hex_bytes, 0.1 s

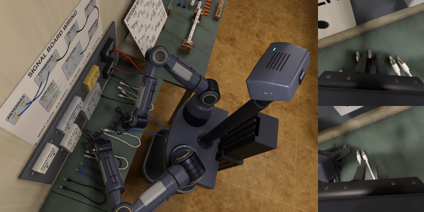R -85 1119 367, -57 81 15, 47 17 87, 24. L -197 1167 302, -40 82 42, 72 0 69, 21. Base. Camera 1985, 14 91 40, 99 -15 0

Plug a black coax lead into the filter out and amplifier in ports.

800800800800800800C827E78007FA800800800CE8800800800
